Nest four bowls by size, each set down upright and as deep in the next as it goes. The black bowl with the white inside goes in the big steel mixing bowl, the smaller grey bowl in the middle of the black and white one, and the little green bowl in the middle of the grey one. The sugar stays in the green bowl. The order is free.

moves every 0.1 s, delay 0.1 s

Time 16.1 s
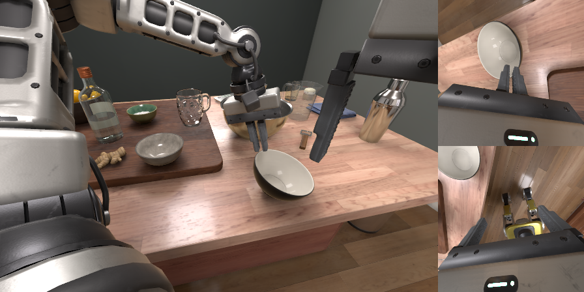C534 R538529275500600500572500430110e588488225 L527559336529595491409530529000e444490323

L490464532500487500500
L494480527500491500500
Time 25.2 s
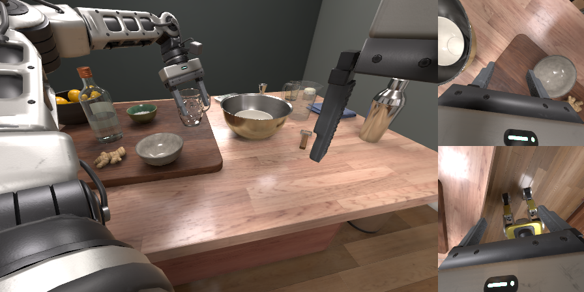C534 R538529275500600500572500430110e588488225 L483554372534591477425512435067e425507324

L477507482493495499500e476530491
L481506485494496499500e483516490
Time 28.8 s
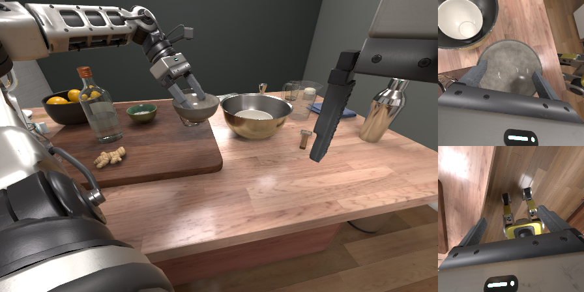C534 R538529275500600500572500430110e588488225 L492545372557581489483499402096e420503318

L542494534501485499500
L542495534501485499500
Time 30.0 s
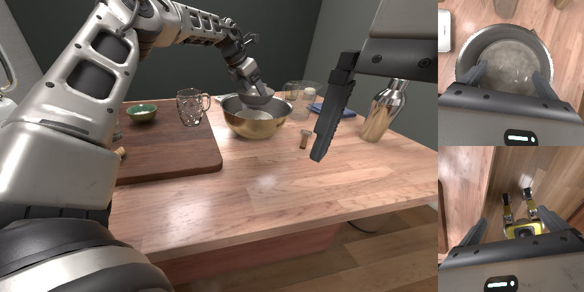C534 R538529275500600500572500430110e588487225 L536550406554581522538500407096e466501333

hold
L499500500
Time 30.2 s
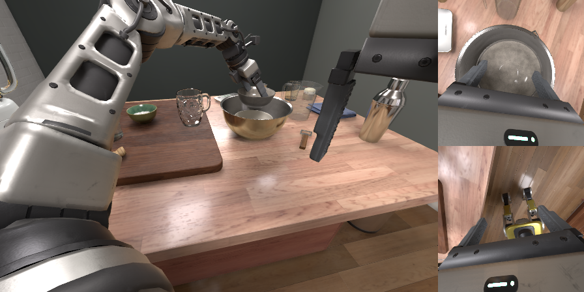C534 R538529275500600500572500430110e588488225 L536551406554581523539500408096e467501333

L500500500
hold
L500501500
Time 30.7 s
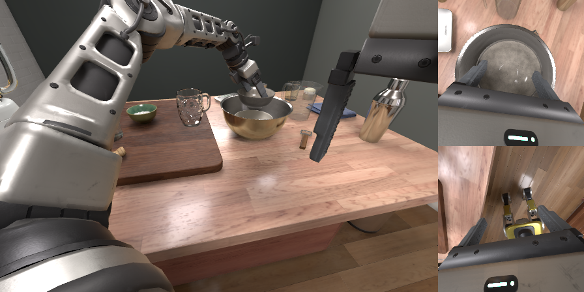C534 R538529275500600500572500430110e588488225 L536552407554581523538500408096e467501333

L500522500
L499531500
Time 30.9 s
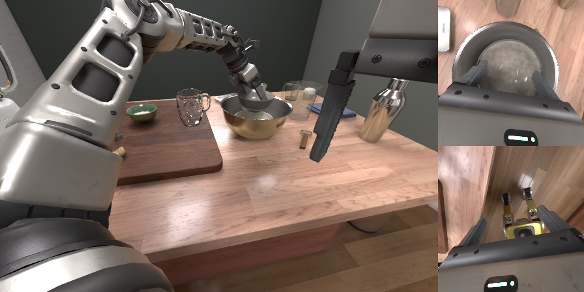C534 R538529275500600500572500430110e588488225 L536555407554581523538500408096e467502334

L499537500
L500537500
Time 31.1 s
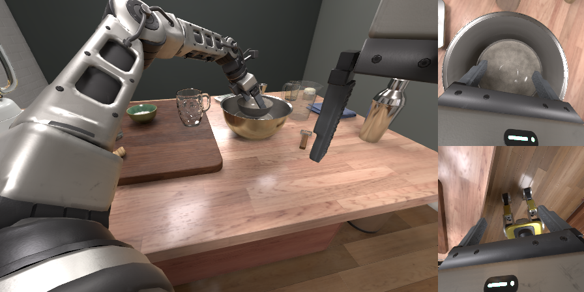C534 R538529275500600500572500430110e588488225 L536565407554581523538500408096e466506336

L500531499
L500522499
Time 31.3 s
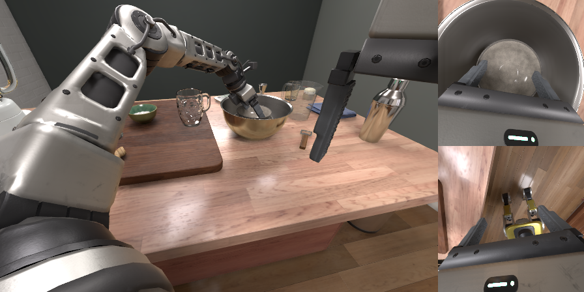C534 R538529275500600500572500430110e588488225 L536571407554581523538500408096e466508336

L500514499
L500509500
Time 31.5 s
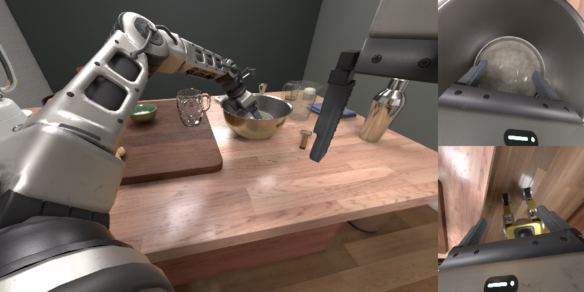C534 R538529275500600500572500430110e588488225 L536575406554581523538500408096e466510337

hold
hold
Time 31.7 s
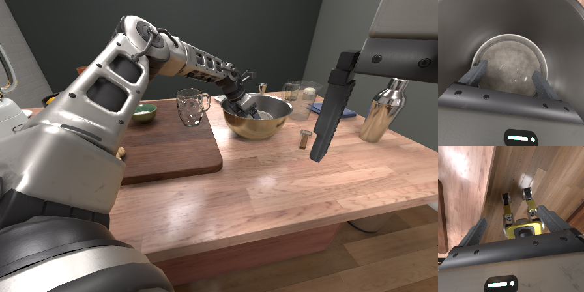C534 R538529275500600500572500430110e588488225 L536577407554581523538500408096e467511338

L499501500500500500490
L499501500500500500490
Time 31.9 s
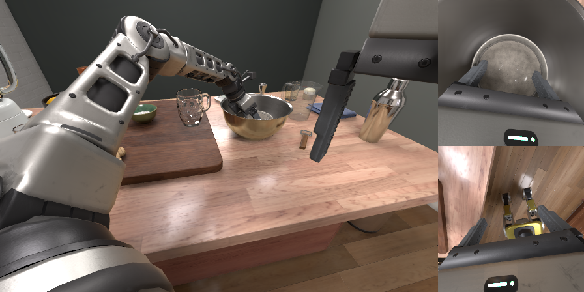C534 R538529275500600500572500430110e588488225 L536577407554581523538500408096e466511338

L500501500500500500481
L500501500
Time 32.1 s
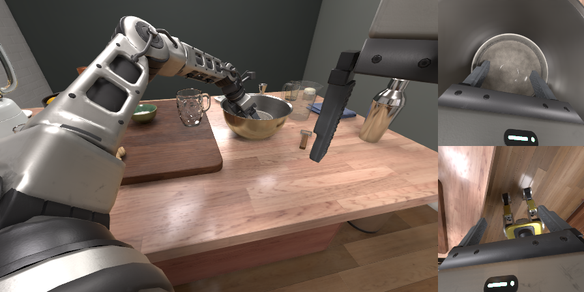C534 R538529275500600500572500430110e588488225 L536577407554581523538500408086e466511338

hold
L500500500
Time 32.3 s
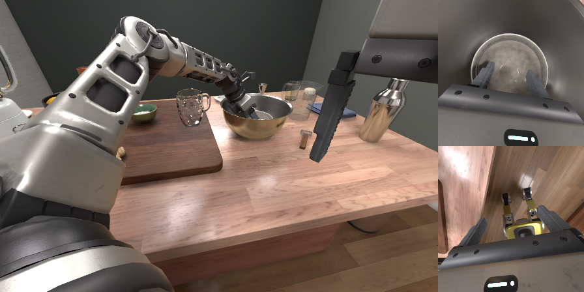C534 R538529275500600500572500430110e588488225 L536577407555581523538500408067e466511338

hold
hold
L499494499
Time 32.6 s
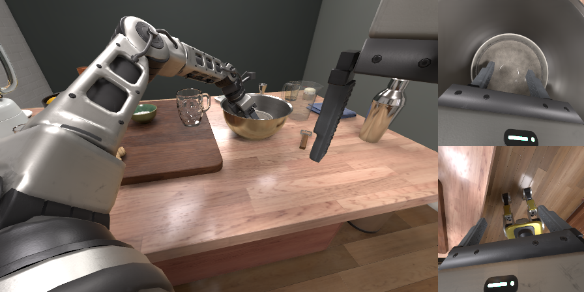C534 R538529275500600500572500430110e588488225 L536577407554581523538500408067e466511338

L497486499500499501500
L495473497500497501500
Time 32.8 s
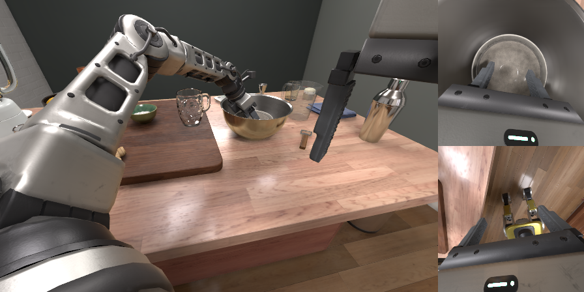C534 R538529275500600500572500430110e588488225 L535574406554581523539500408067e466509337

L495463493499494500500
L493455490499489501500e489469484
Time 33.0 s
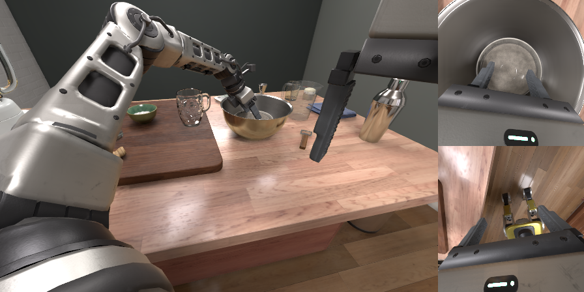C534 R538529275500600500572500430110e588488225 L534569406553581525541500409067e465507336

L491453488499484502500e487468482
L485459488499482502500e485471481
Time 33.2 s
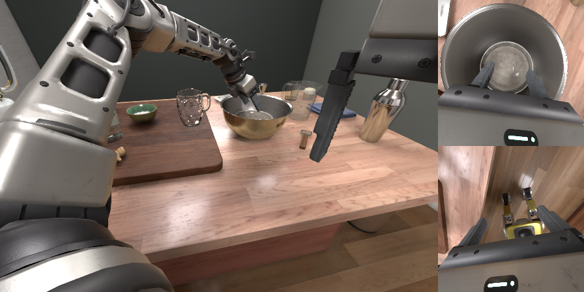C534 R538529275500600500572500430110e588488225 L533558403550582529550500413067e463500333

L478468489499482502495e482476481
L467480491498481501500e475483484
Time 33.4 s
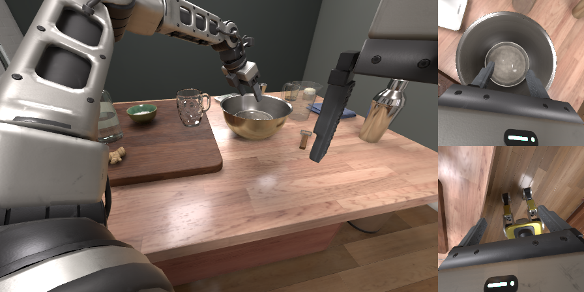C534 R538529275500600500572500430110e588488225 L529550401544583535561501421067e459493329

L458490492498481501495e467490486
L452498492498481501500e463497488
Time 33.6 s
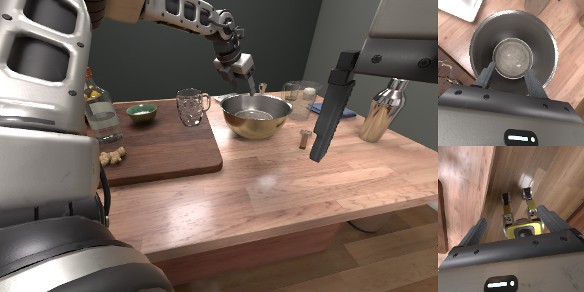C534 R538529275500600500572500430110e588488225 L521546399538583540572500431060e454489325

L450502493498481501497e462502489
L449504494498482501500e468500487
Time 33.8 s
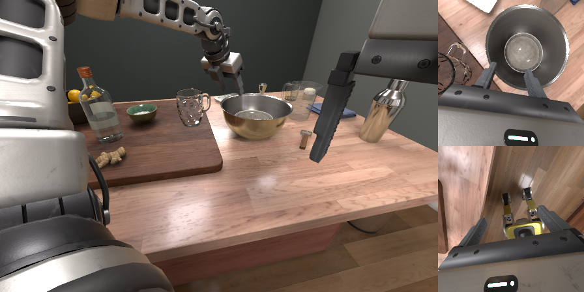C534 R538529275500600500572500430110e588488225 L510546397532584544581500442057e446488322

L449504496498482501500e475496483
L449503499498481501500e481495484
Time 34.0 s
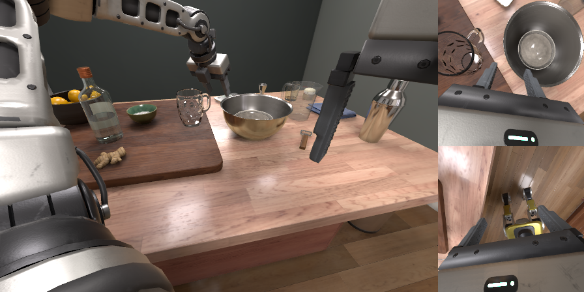C534 R538529275500600500572500430110e588488225 L499547396525585547588500453057e438489319

L449502503498481501497
L449503508498481501500
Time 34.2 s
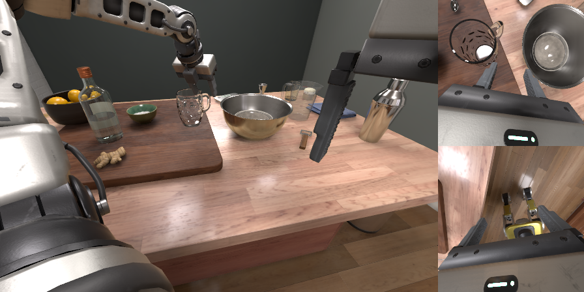C534 R538529275500600500572500430110e588488225 L488547396518585549594499466054e433488315

L450503513498481501500
L452502517498482501500
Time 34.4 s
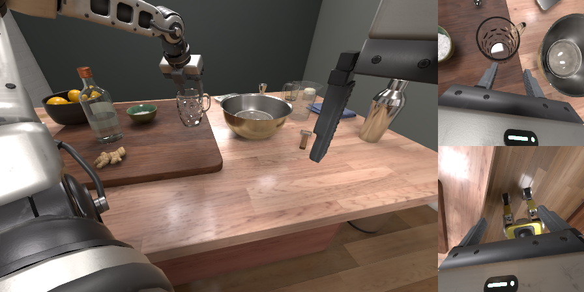C534 R538529275500600500572500430110e588488225 L474548399509586550599499483054e430487313

L452502519498482501500
L452502521498481501500
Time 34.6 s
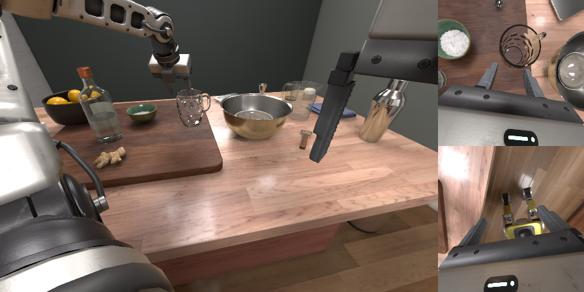C534 R538529275500600500572500430110e588488225 L466549402504587549600499493054e429488313

L452503521498481500500
L453503521498482500500
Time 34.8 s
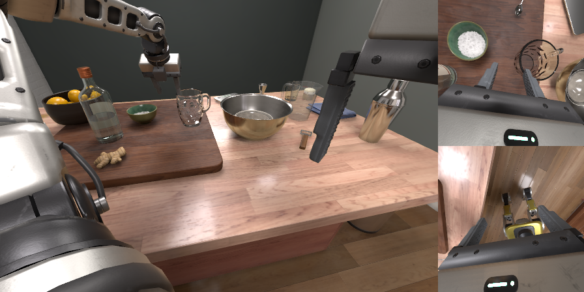C534 R538529275500600500572500430110e588488225 L456549406496588548600500508054e430489314

L453504521498482501500
L456509519498481500500
